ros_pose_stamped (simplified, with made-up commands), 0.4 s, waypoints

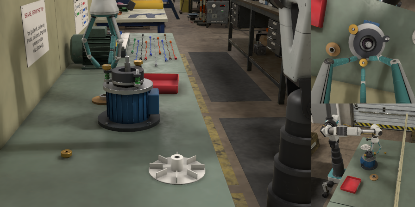R 562 -170 187, 0 0 -100, 27 96 0, 43, tips 0 -28 199, 24 14 199, -25 14 200. Base. Camera 429 1027 466, -1 -95 -32, -100 1 -1
pose: {position: {x: 0.5621, y: -0.1705, z: 0.1869}, orientation: {x: -0.136, y: -0.991, z: 0.000, w: 0.001}}
gripper: {position: 0.0432}
thumb: {thumb_x: 0.0000, thumb_y: -0.0278, thumb_z: 0.1991}
index: {index_x: 0.0240, index_y: 0.0141, index_z: 0.1992}
middle: {middle_x: -0.0246, middle_y: 0.0141, middle_z: 0.1997}
base: {forward: 0.0000, left: 0.0000, turn_left: 0.000}

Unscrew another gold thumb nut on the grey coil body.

pose: {position: {x: 0.5626, y: -0.1706, z: 0.1807}, orientation: {x: -0.139, y: -0.990, z: 0.000, w: 0.002}}
index: {index_x: 0.0236, index_y: 0.0139, index_z: 0.1992}
middle: {middle_x: -0.0250, middle_y: 0.0143, middle_z: 0.1997}
base: {forward: 0.0001, left: 0.0001, turn_left: 0.000}
